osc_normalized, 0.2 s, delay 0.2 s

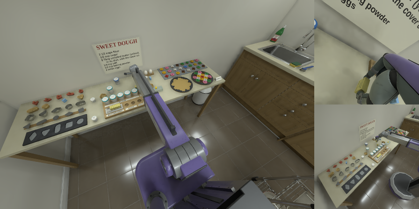R 915 -62 75, 1 0 -100, 95 -32 1, 11, tips 15 23 122, 15 65 123, 7 33 80, -8 30 72, -17 30 63. Base. Camera 23 137 811, 53 -27 -80, -45 -89 0

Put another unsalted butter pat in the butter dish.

[-0.171, 0.247, 0.063, -0.005, -0.037, 0.047, 1.00, 0.000, 0.000, 0.000, 0.000, 0.000, 0.000, 0.000, 0.004, -0.008, 0.001, 0.003, -0.012, -0.004, 0.000, -0.006, 0.000, 0.000, 0.000]
